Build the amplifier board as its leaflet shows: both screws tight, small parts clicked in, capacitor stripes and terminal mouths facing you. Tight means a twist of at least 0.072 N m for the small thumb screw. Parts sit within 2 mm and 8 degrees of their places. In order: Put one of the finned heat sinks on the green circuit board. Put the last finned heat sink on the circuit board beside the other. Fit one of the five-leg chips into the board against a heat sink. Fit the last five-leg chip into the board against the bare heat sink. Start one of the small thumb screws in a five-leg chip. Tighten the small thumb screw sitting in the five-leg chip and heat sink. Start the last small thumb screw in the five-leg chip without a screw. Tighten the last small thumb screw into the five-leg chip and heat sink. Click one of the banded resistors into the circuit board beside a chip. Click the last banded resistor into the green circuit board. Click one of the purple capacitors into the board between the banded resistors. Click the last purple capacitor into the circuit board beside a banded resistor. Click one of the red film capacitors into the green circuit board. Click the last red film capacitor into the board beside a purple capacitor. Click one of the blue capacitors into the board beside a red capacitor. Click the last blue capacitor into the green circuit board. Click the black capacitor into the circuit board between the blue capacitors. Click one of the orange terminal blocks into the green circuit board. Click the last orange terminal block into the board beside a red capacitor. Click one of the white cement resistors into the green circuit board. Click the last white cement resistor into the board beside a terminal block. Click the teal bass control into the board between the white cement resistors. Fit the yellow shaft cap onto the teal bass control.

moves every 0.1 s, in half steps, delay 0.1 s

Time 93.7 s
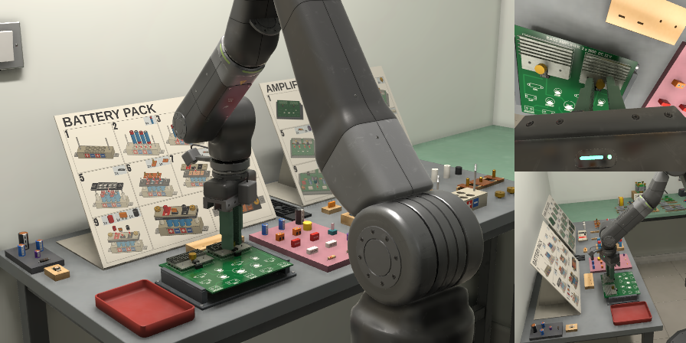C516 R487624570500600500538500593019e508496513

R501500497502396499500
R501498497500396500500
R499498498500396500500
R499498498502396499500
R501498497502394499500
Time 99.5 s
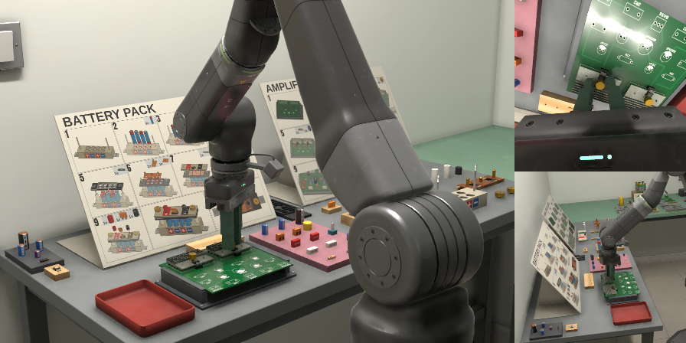C516 R487624570499600500461500408021e508496513

R500472500
R513466499500492500500
R532474500500478500500
R548486500500470500500
R552494500502466499500
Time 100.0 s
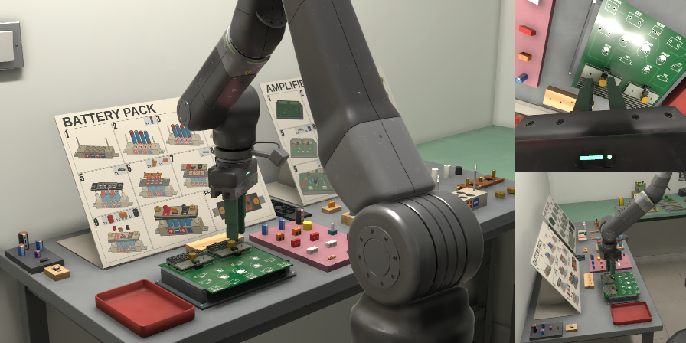C516 R491618571499600500472500404021e513492510

R555498501502464499493
R555500501500466500500
R555502501499466498500
R555502501499466498500
R555500501500466500500
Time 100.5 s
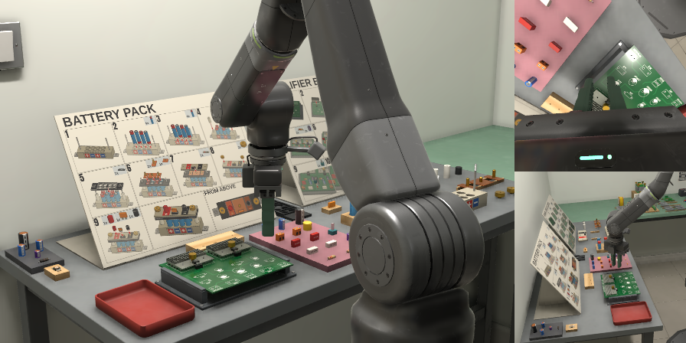C516 R506619572500600500505500400013e520491511

R556500501500466500500
R555502501502466499500
R555502501502464499500
R554506499500464500500
R552512500500466500500
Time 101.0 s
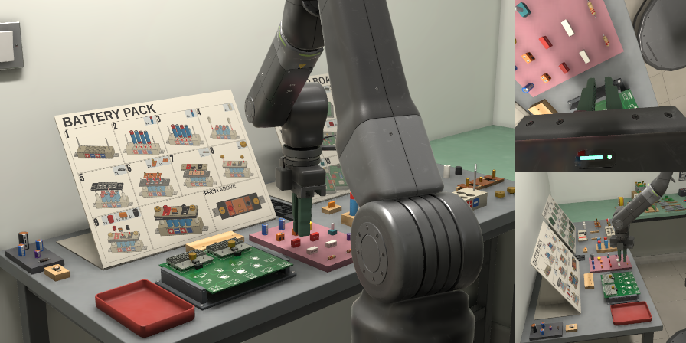C516 R520619572499600500535501406014e525490512

R548520502499466498500
R541528500501466497500
R528534499502472499500
R513532499500482500500
R504524498500492500500
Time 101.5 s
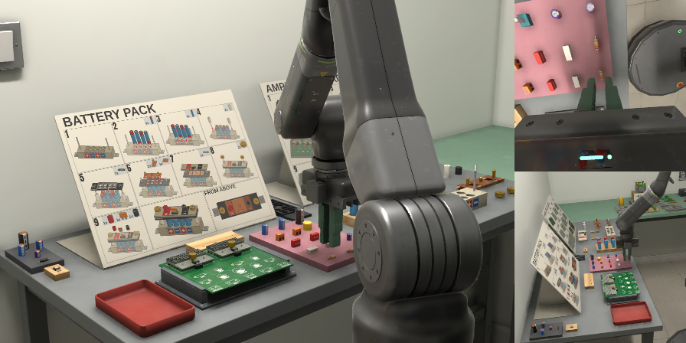C516 R532627573500600500563500423014e530493519

hold
hold
hold
hold
R499508498
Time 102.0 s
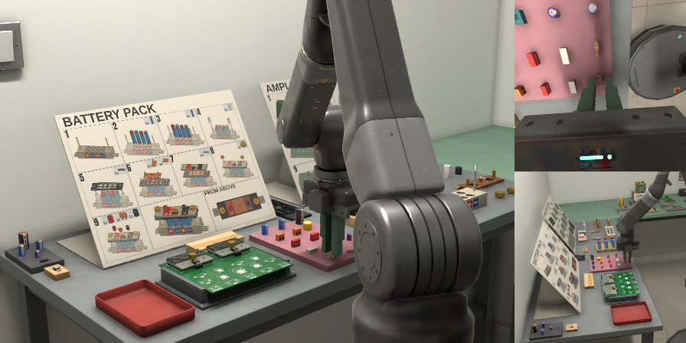C516 R532629573500600500565500424014e529494520

R497518497
R497514497
hold
hold
R501498497500498500487
hold
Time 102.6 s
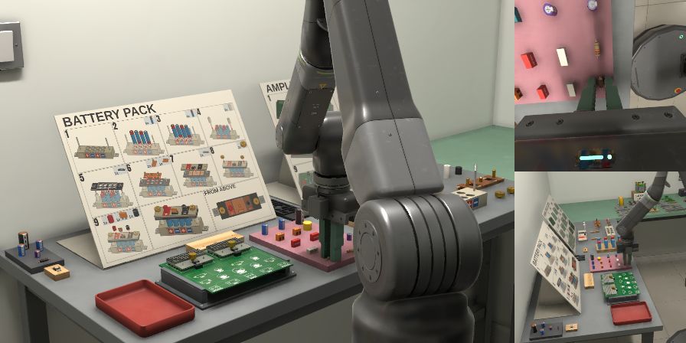C516 R532632573500600500565500424014e529496522

hold
hold
hold
hold
R499496498
R499482498
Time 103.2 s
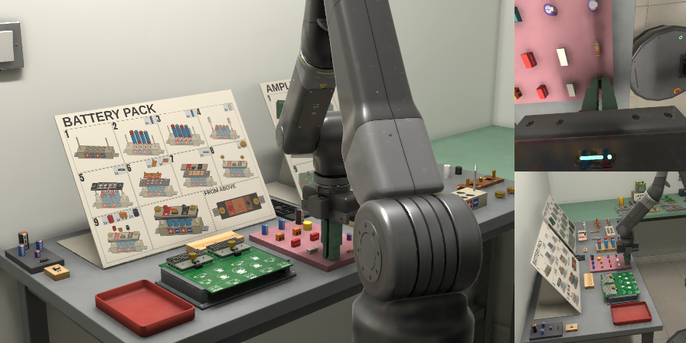C516 R532632573500600500565500424005e529496522

R494466496
R469460483
R441466468
R423478460
R413488456
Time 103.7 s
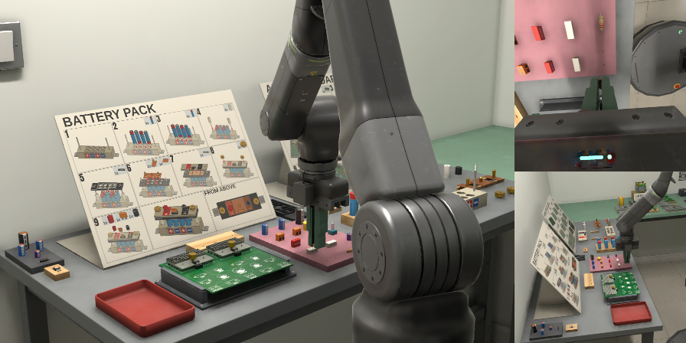C516 R523624569500600500565500424005e526491515

R409494453
R409496453
R409496453
R410494455
R410494455
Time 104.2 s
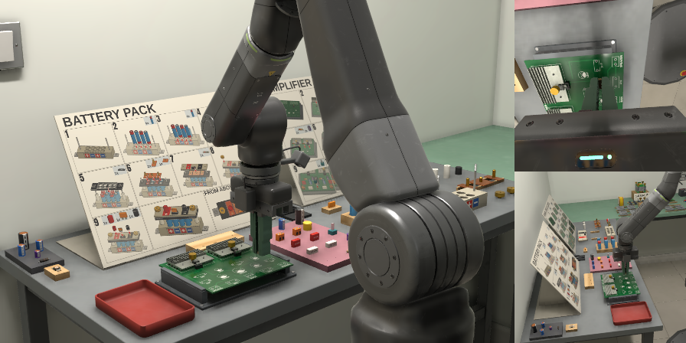C516 R498623556500600500565500424005e515489505

R410496455
R418500458
R431506464
R456514477
R481520491
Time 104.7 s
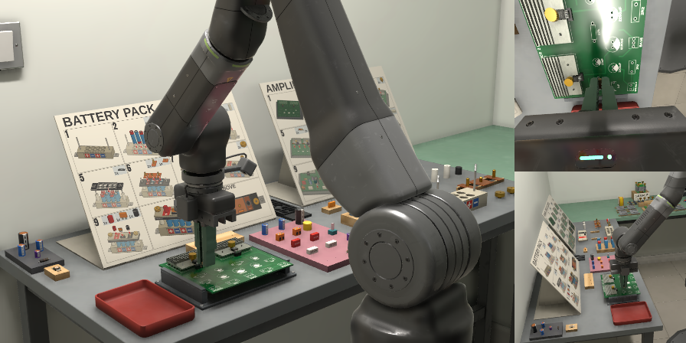C516 R476623546500600500565500424005e504490498

R497514497
hold
hold
hold
R499500498
R499502498500502500500
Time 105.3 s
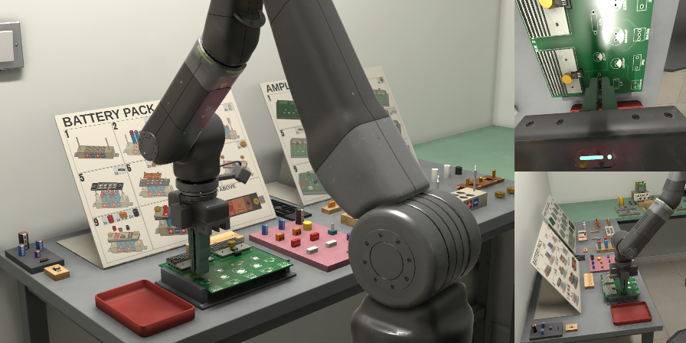C516 R474626545500600500565500424005e501491499

R499504498
R501506497
R501510497
R501514497
R503520497
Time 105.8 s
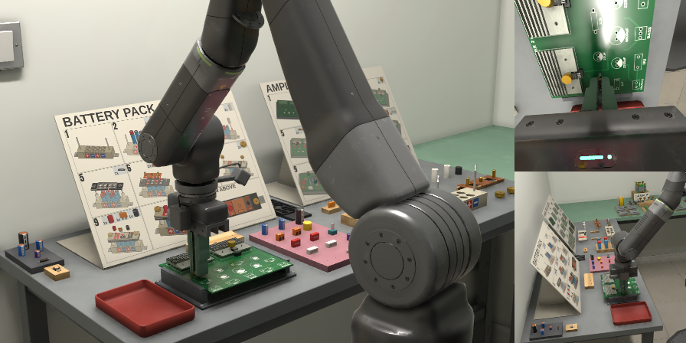C516 R474626545499600500565501424005e501492499

R503524497
R503516497
R501508497
R501506497
hold
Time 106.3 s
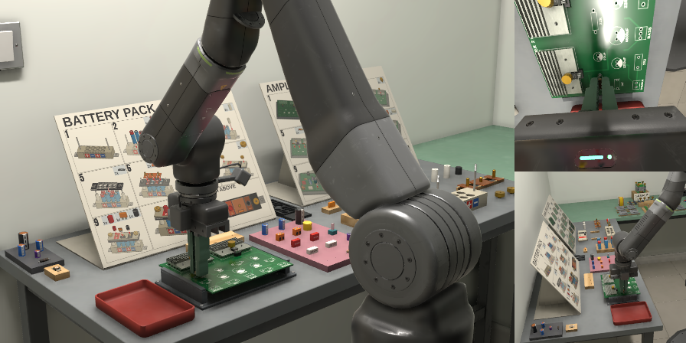C516 R474626545499600500565501424005e501492499

hold
R501500497
R501496497
R501494497
R502494499
R502496499
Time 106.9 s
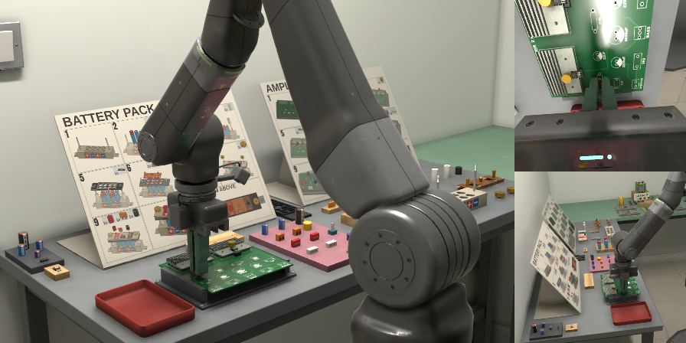C516 R474626545500600500565500424005e501492499

hold
hold
R501500497500498500500
R501502497
R502506499
R502508499
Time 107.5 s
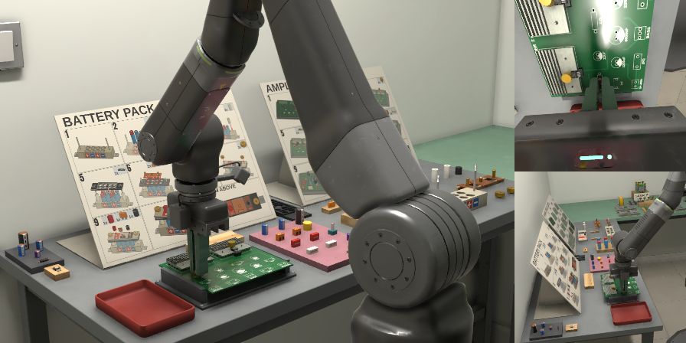C516 R474626545500600500565500424005e501492499

R502508499
R501512497
R501514497
R501518497
R501508497
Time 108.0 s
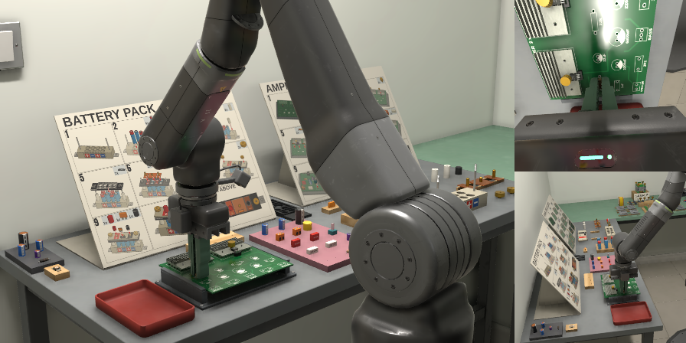C516 R474627545500600500565500424005e500492500

R499500498
R499498498
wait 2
R499498498500500500510
R499498498500500500508
hold
R499498498
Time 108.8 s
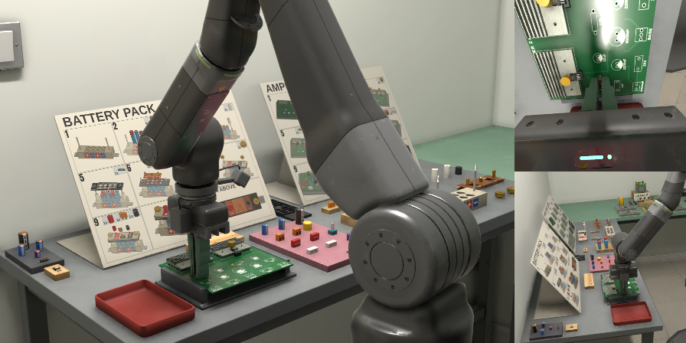C516 R474627545501600500565499424011e500492500

R501488497
R502470499
R513458505
R537458517
R563470532
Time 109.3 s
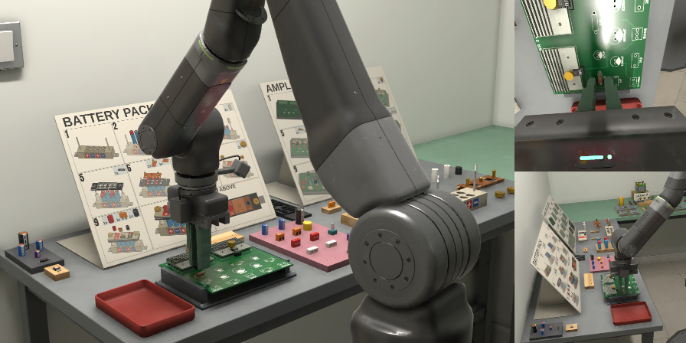C516 R475622546500600500566500424013e504490497

R583488544
R592502549
R594506550
R594506550
R594506550
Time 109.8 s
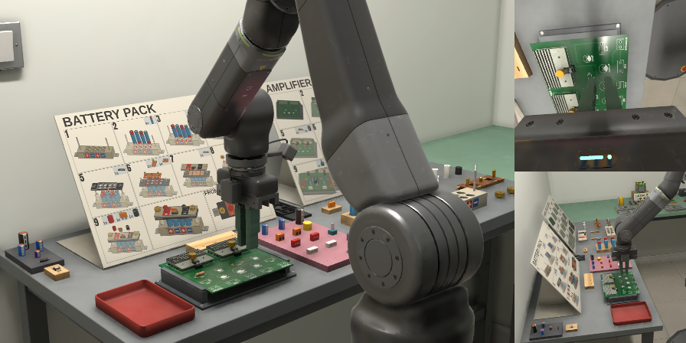C516 R497619557500600500565500424013e515488503

R596506549502500499500
R596508549
R594508550
R594506550
R590512545
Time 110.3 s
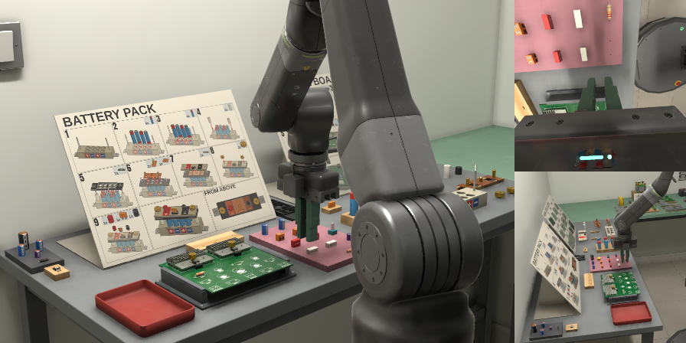C516 R523621571499600500565500424013e527490514

R580520541
R558528530
R529530514
R508524503
hold
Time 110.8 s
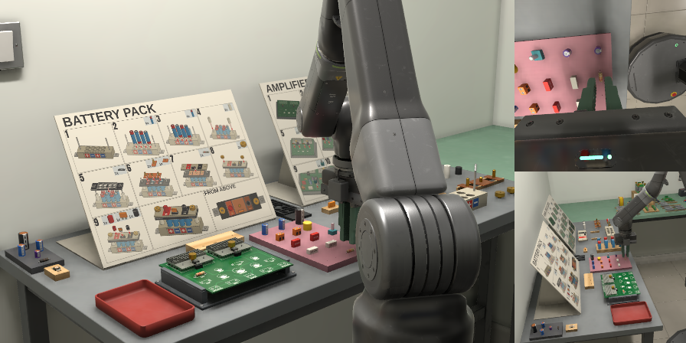C516 R541627581499600500565500424013e535496524

hold
hold
hold
R499510498
R499518498
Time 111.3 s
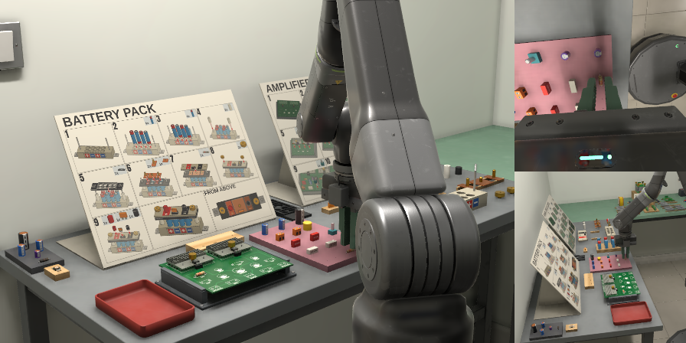C516 R541629581500600500565500424013e534497525

R499514498
hold
hold
R501498497500500500487
hold
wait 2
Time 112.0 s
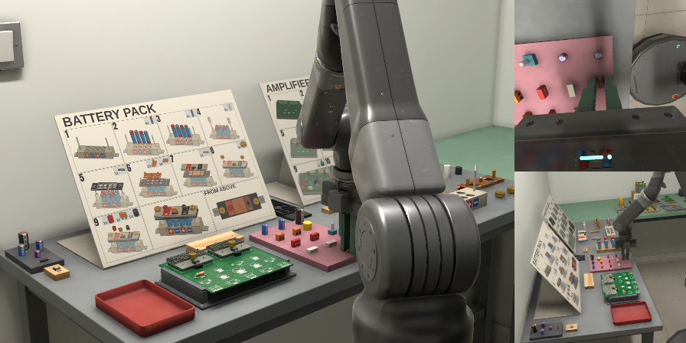C516 R541632581500600500565500424013e534498527

hold
hold
R499496498
R499480498
R493462494
R466460481
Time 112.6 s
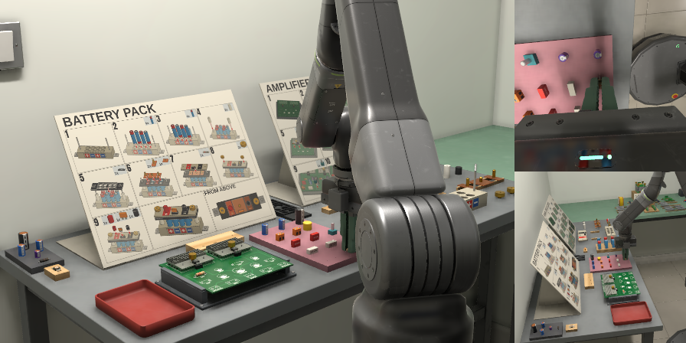C516 R541630581500600500565500424005e534497526

R435466468
R412478460
R404490455
R402494456
R403496454
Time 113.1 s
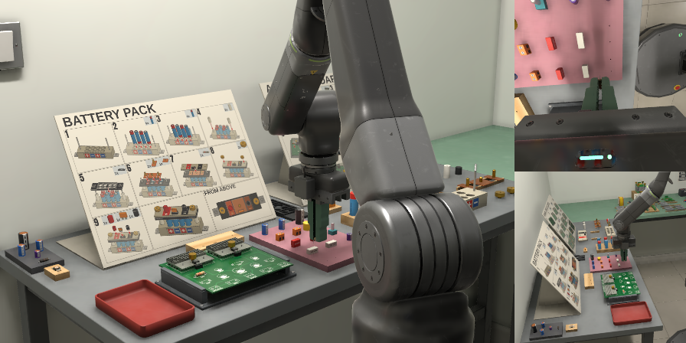C516 R523623573500600500565500424005e526492516

R403496454
R404494455
R410498459
R422504463
R451514475
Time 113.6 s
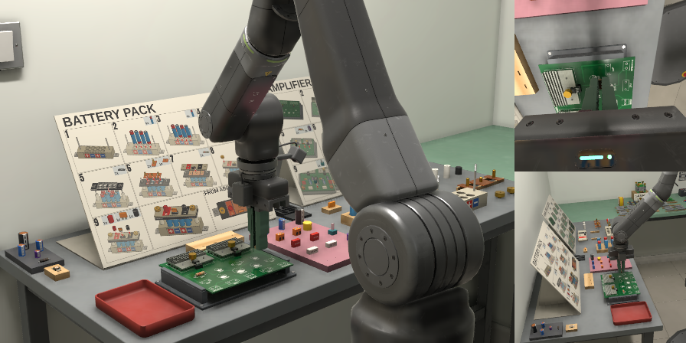C516 R497622562501600500565500424005e513490507

R478520488
R494514496
hold
R501498497
hold
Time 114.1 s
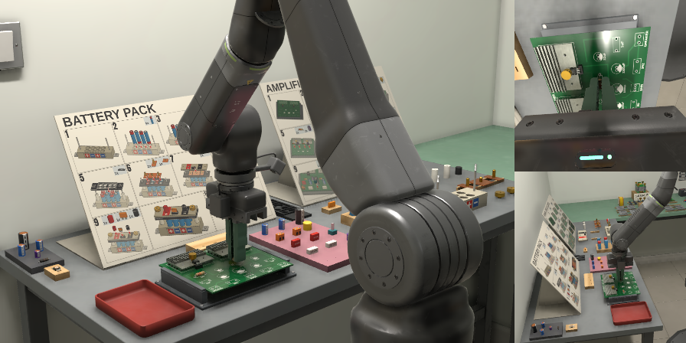C516 R489626558500600500565500424005e508492507

hold
R500500500
R500502500
R501504497
R501506497
R501508497
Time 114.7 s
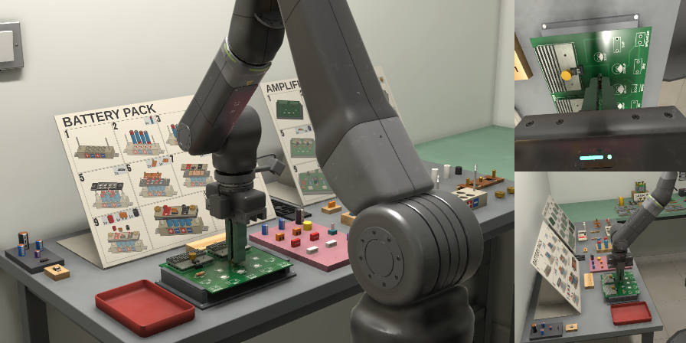C516 R489626558500600500565500424005e508493507

R501514497
R501516497
R501516497
R499508498
R499500498
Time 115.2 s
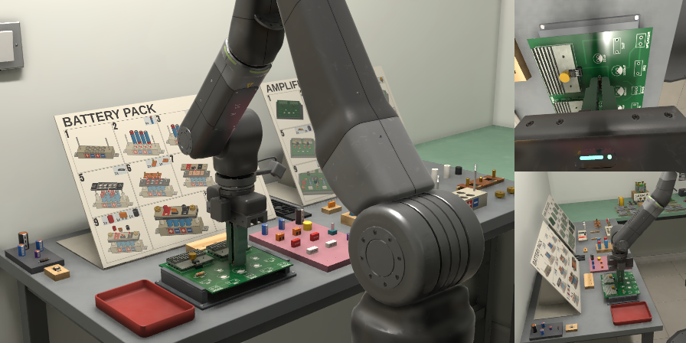C516 R489627558500600501565501424005e508493508

R499498498
hold
hold
R499498498500500500510
R499498498500500500508
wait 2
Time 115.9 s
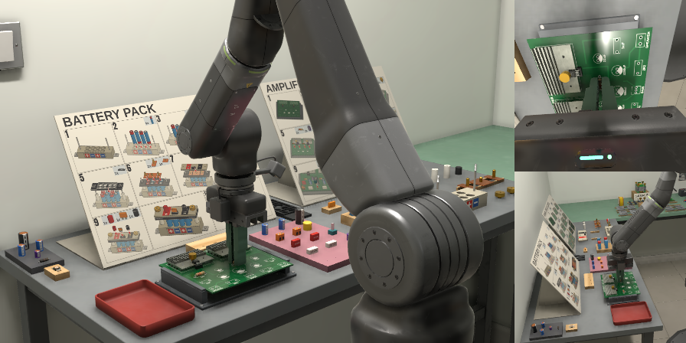C516 R489627558501600500565500424007e508493508

hold
hold
R501488497
R501470497
R510458502501494502500
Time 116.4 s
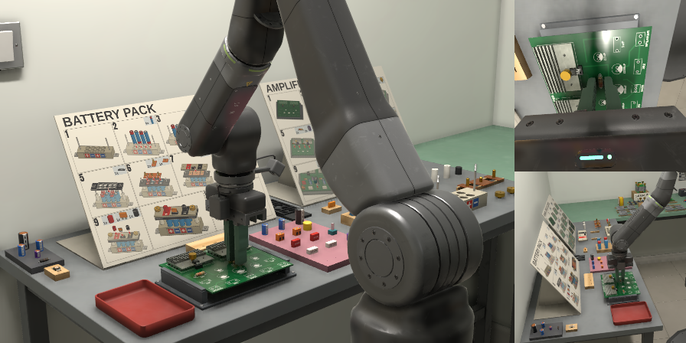C516 R489626558500600500565500424013e508493507

R523460508500484500500
R535472516500474500500
R546488522500468500500
R550496522500464500504
R550500522500462500500
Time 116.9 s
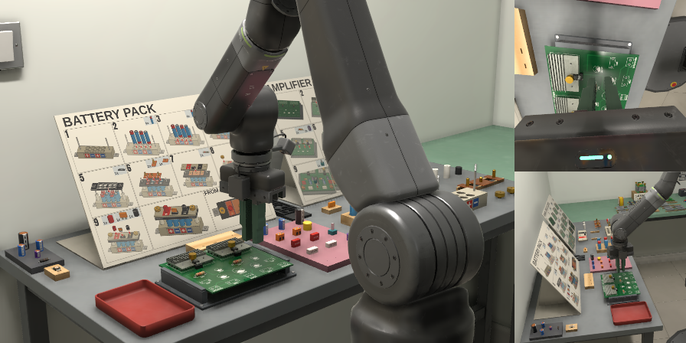C516 R498619562500600500580500440013e515489505

R551502524502464499500
R551502524502464499500
R551502524500462500500
R551502524499462498500
R552502522501464497500
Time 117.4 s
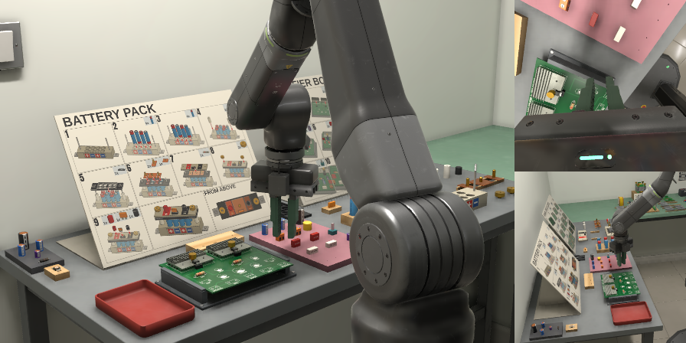C516 R513619570500600500597500476017e522490511

R550504522502464499500
R550504522500464500500
R550502522500464500500
R551500524502464499500
R550502522502462499500
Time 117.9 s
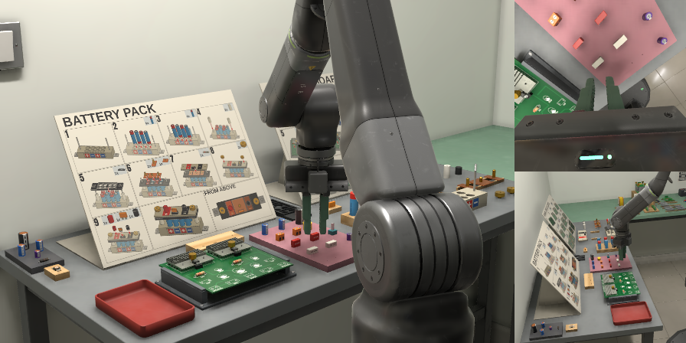C516 R526620577499600500600501507017e527491515

R550502522500462500500
R551502524500464500500
R550502522501464497500
R549504523501464497500
R548508521500464500500
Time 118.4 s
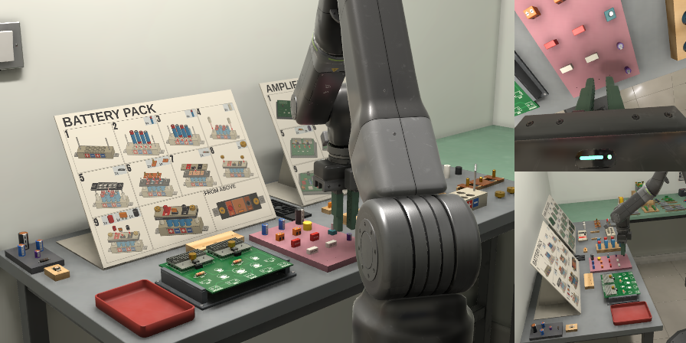C516 R540621584500600500591500542017e534494521

R549512523500464500500
R540518518502468499500
R523524508502478499500
R509520501500490500500
R502510499
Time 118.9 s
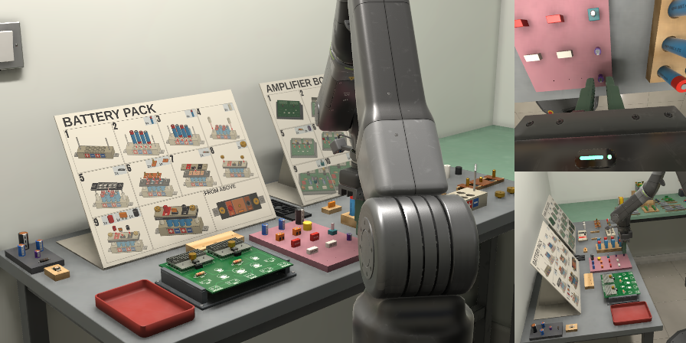C516 R550627588500600500576500565017e539498527

hold
R499498498502500499500
hold
hold
R501506497
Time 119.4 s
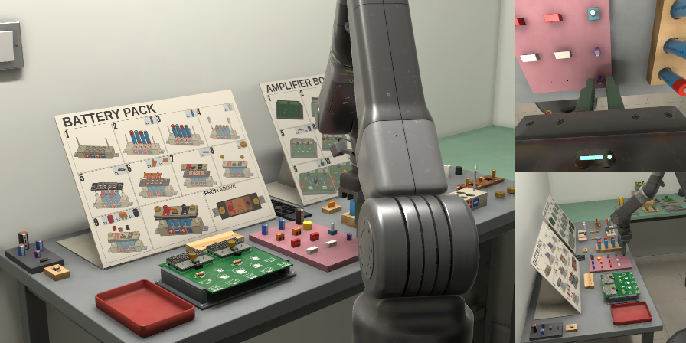C516 R550627589500600500576500565017e539499528

R501516497
R501518497
R501512497
R501506497
hold
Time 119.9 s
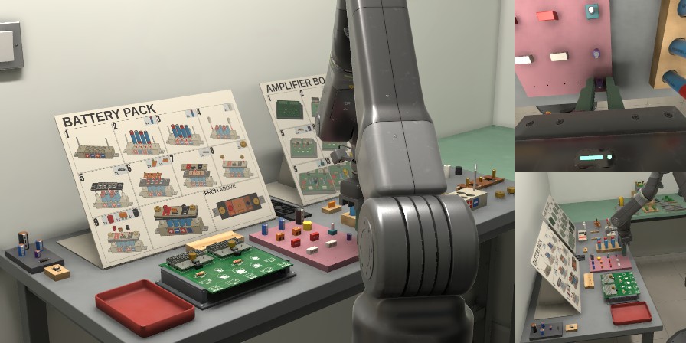C516 R550631588500600500576500565017e539501530

R499500498
R499498498500500500483
hold
hold
hold
R501496497
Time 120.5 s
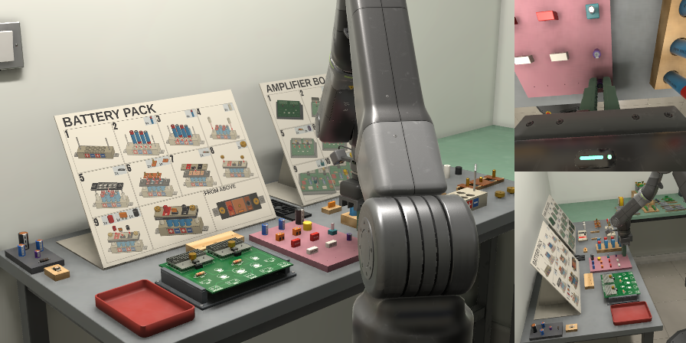C516 R550631588500600500576500565009e539501530

R501480497
R496462495
R471456482
R441458468
R422472457
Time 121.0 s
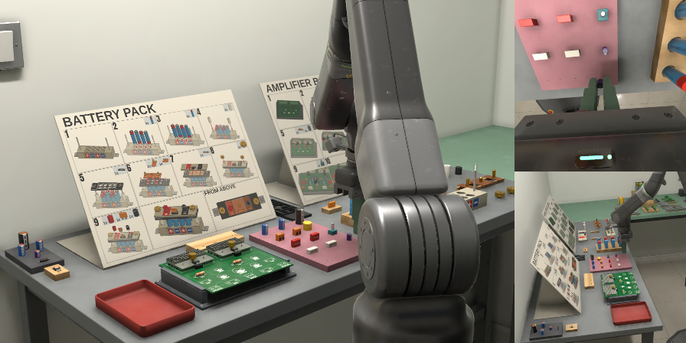C516 R546624586500600500576500565008e538497526

R412488450
R407496448
R406496446
R406496446
R407496448
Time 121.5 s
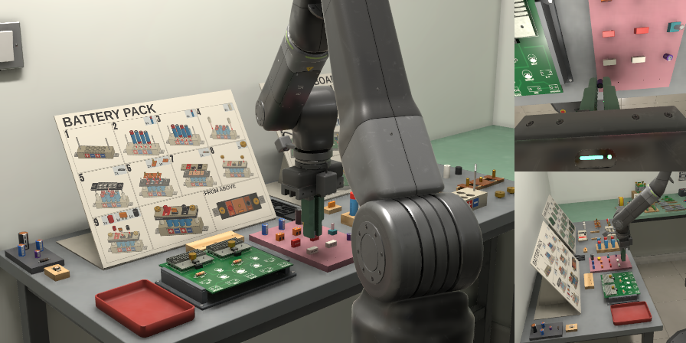C516 R521621572500600500576499565008e526491515

R405496448
R407498448
R407498448
R407498448
R415502451
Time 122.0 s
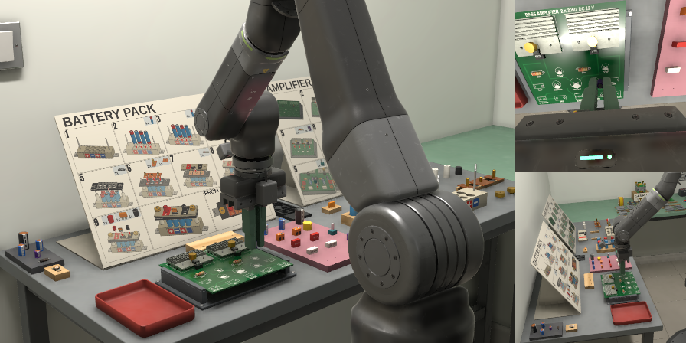C516 R494620559500600500576499565008e514489505

R427508459
R455518475
R485524489
R498518496
hold
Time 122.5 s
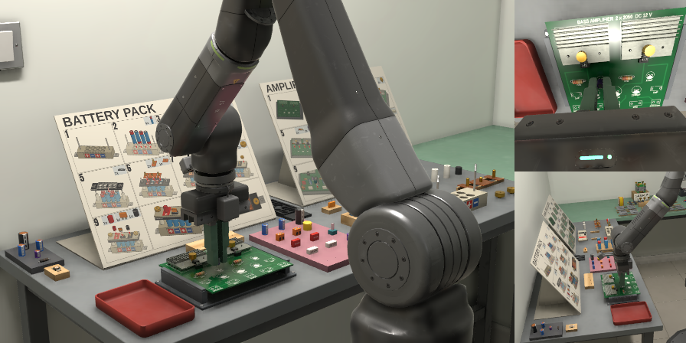C516 R481625551500600500576500565008e505491502

hold
R502498499
hold
R502500499
R504502498
R504506498500502500500
R502508499
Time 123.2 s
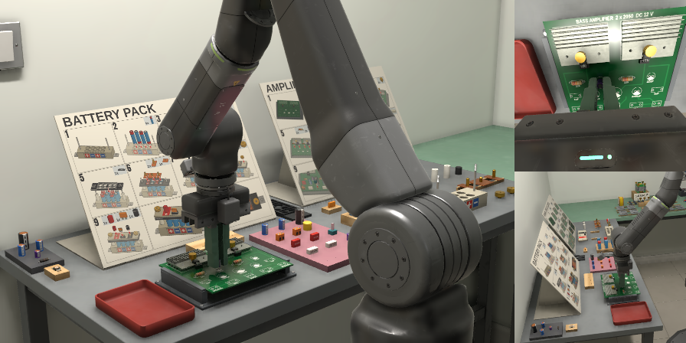C516 R482626551500600500576500565008e505491503

R501508497
R501510497
R501514497
R501518497
R501510497
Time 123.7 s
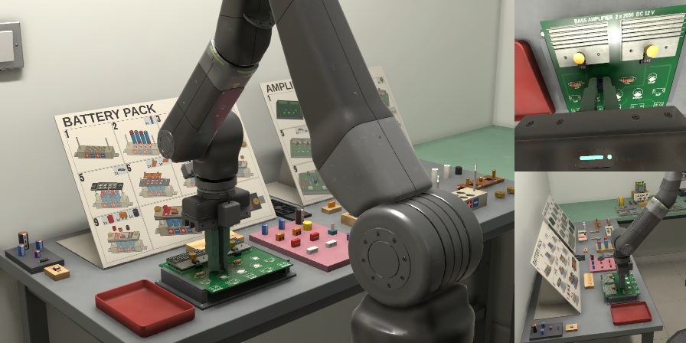C516 R482627551500600500576500565008e504492503

R502500499
hold
hold
R501498497500500500510
R501498497500500500509
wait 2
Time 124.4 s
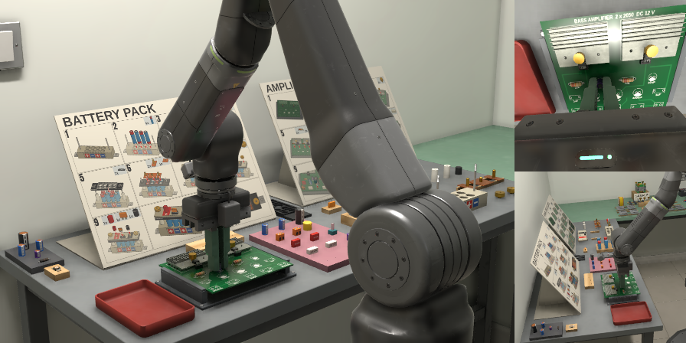C516 R482627551500600500576500564008e504492503

hold
hold
R502496499
R502480499
R503462501
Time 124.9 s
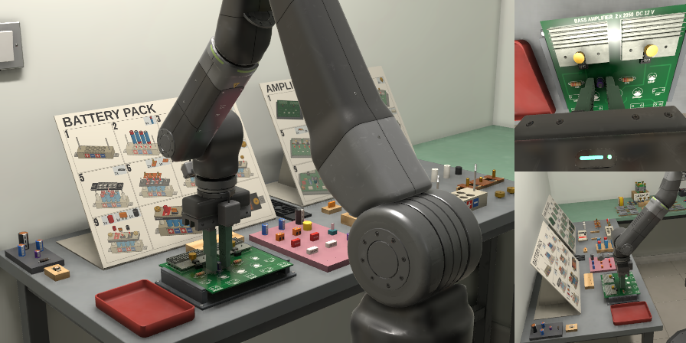C516 R482626551500600500576500564017e504492503

R521454513
R542458528
R565476547
R578496559
R587506564
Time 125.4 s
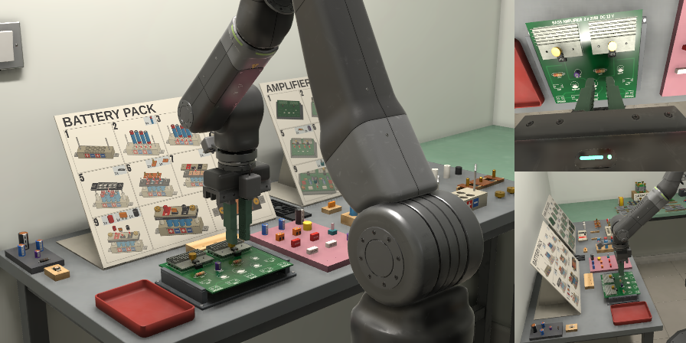C516 R492617559500600500576500564017e513488502

R587506564
R586506562502498499500
R586508562
R586508562
R587506564
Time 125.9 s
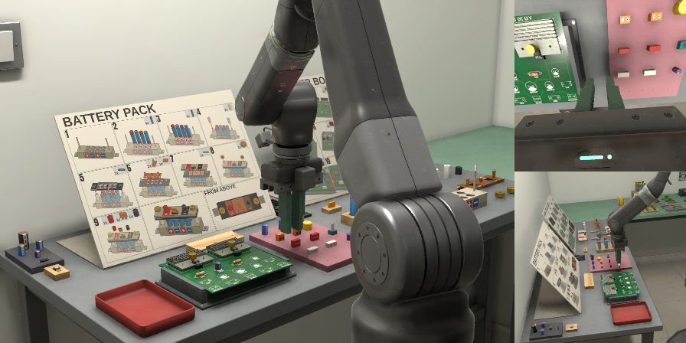C516 R516619577499600500576501565017e522491514

R587506564
R583508561
R577514555
R567520546
R542526528
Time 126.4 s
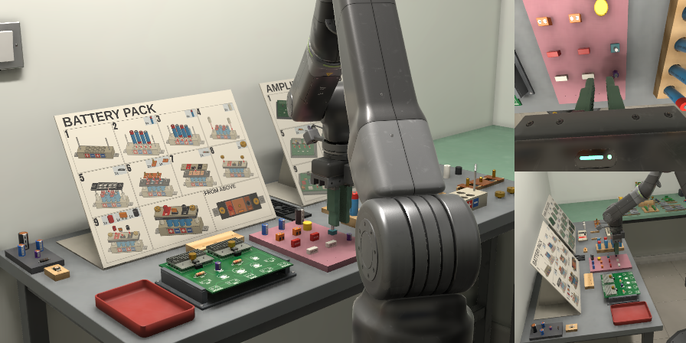C516 R539623594499600500576501565017e533498527

R518526512
R503516503
hold
hold
hold
hold
